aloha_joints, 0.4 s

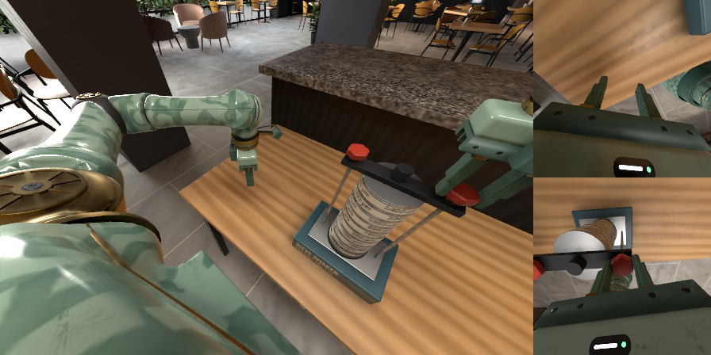R joints 133 22 -103 97 -94 106 27, 468 -70 364, 0 0 -100, 18 -98 0, 35. L joints 78 73 -71 124 118 -110 -138, 409 328 174, 0 -1 -100, -69 -73 0, 50. Torso joints 262. Base. Camera 159 51 575, 51 43 -74, 64 -77 0
[1.355, 1.272, -1.244, 2.167, 2.058, -1.919, -2.403, 0.45, 2.315, 0.385, -1.794, 1.684, -1.648, 1.842, 0.467, 0.32, 0.262, 0.000, 0.000, 0.000]

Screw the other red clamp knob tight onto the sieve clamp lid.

[1.354, 1.274, -1.244, 2.168, 2.057, -1.917, -2.405, 0.45, 2.295, 0.386, -1.768, 1.685, -1.674, 1.866, 1.391, 0.21, 0.262, 0.000, 0.000, 0.000]
